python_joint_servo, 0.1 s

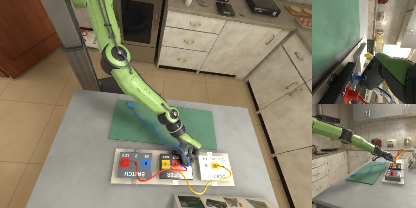R joints -18 70 44 -18 32, 245 -882 921, -30 -77 -56, 92 -38 3, 1, tips 14 34 124, 16 55 126, 7 45 63, -11 43 56. Torso joints 743. Base. Camera 13 -884 1538, 28 43 -86, 92 -36 12
arm.servo_j([-0.316, 1.221, 0.764, -0.316, 0.562])
arm.gripper.move(0.001)
arm.move_thumb(0.014, 0.034, 0.124)
arm.move_index(0.016, 0.055, 0.126)
arm.move_middle(0.007, 0.045, 0.063)
arm.move_ring(-0.011, 0.043, 0.056)
torso.move(0.743)
base.move(0.000, 0.000, 0.000)

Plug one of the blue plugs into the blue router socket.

arm.servo_j([-0.272, 1.199, 0.734, -0.302, 0.516])
arm.gripper.move(0.000)
arm.move_thumb(0.018, 0.058, 0.115)
arm.move_index(0.021, 0.029, 0.114)
